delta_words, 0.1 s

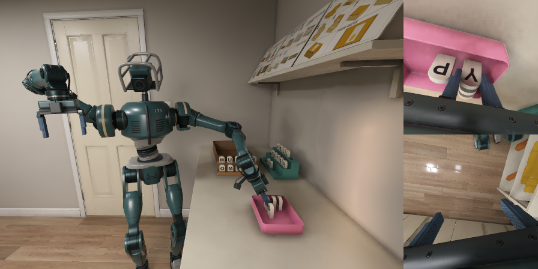R -509 128 664, 0 100 0, 95 0 32, 110. L 278 470 736, 47 88 -3, 4 1 100, 35. Base. Camera 1315, -1 21 98, 100 2 0

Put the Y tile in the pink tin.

R right 0 L down 1 tipaway 0 open 10 B500500500
